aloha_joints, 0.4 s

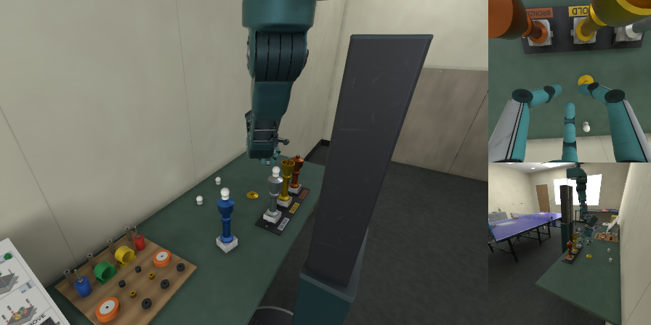R joints 56 29 72 -38 -86 -117, 285 -434 176, -6 2 -100, 54 84 -1, 31, tips 0 -24 152, 21 12 152, -20 12 152. Torso joints 839. Base. Camera -135 461 697, 47 -75 -47, -85 -53 1
[0.976, 0.501, 1.261, -0.671, -1.506, -2.039, 0.21, 0.000, -0.024, 0.152, 0.021, 0.012, 0.152, -0.020, 0.012, 0.152, 0.839, 0.000, 0.000, 0.000]

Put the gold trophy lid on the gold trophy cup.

[0.887, 0.385, 1.204, -0.613, -1.226, -2.098, 0.21, 0.000, -0.024, 0.152, 0.021, 0.012, 0.152, -0.020, 0.012, 0.152, 0.839, 0.000, 0.000, 0.000]
